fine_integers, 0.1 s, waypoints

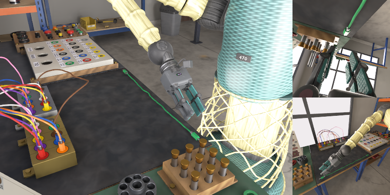R 578 16 91, 27 80 -53, -95 32 1, 35. Base. Camera 1173 352 531, -64 -57 -51, -67 75 0
57785,1613,9135,-12924,18061,7238,3522,0,0,0

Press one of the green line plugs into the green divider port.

57564,1756,8216,-12456,17661,7328,3522,-3,1,-5
